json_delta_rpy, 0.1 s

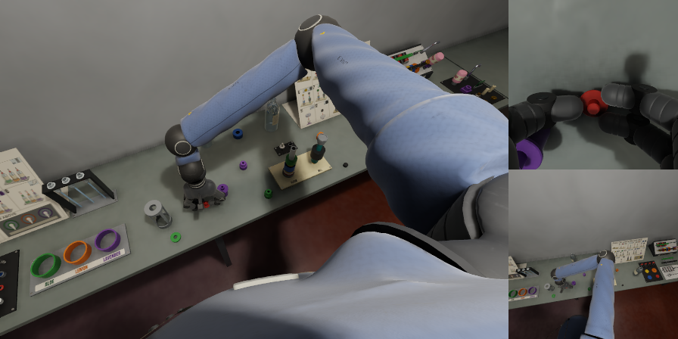R 567 3 21, 0 -1 -100, 24 97 -1, 15, tips 0 -21 159, 15 16 160, -15 16 161. Base. Head -21 57. Camera 124 -29 890, 51 -19 -84, -36 -93 0

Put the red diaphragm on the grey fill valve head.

{"arm": {"position": {"x": 0.0, "y": 0.0, "z": 7.7}, "grip": 0.00}}
